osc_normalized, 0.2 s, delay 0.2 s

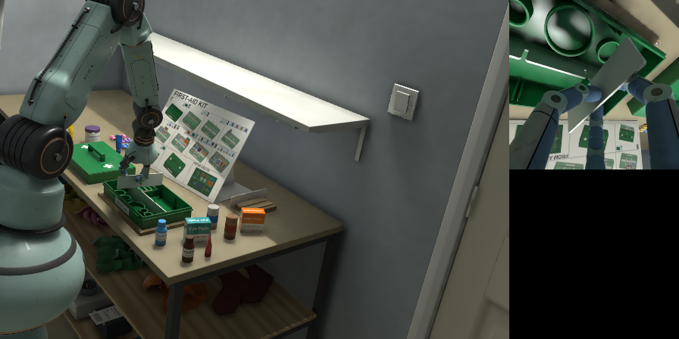R 363 241 91, 10 29 -95, 0 96 29, 20, tips 0 1 142, 23 15 148, -20 15 149. Base. Camera -380 -1092 779, 62 69 -38, 77 -63 14

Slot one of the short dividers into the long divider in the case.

[0.006, 0.001, -0.014, 0.000, 0.000, 0.000, 0.72, 0.000, 0.000, 0.000, 0.000, 0.000, 0.000, 0.000, 0.000, 0.000, 0.000, 0.000, 0.000]
